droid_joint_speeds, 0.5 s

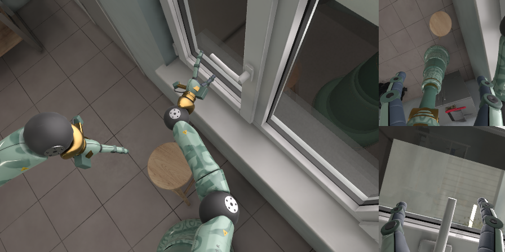R joints 42 25 -32 62 -47 -56 69, 584 -348 1180, 73 -68 -5, 25 20 95, 83, tips 0 -50 96, 0 49 97. L joints 103 6 -87 82 -79 96 -13, 375 -69 1293, 0 0 -100, 0 -100 0, 83, tips 0 50 96, 0 -49 97. Torso joints 612. Camera 197 -301 1801, 35 7 -93, -25 -96 -16

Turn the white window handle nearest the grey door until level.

[-0.18, -0.06, -0.08, 0.45, -0.01, -0.38, -0.14, 0.00, 0.000, 0.000, 0.000, 0.000, 0.000, 0.000, 0.00, 0.00, 0.00, -0.01, 0.00, 0.00, 0.00, 0.00, 0.000, 0.000, 0.000, 0.000, 0.000, 0.000, -0.001]
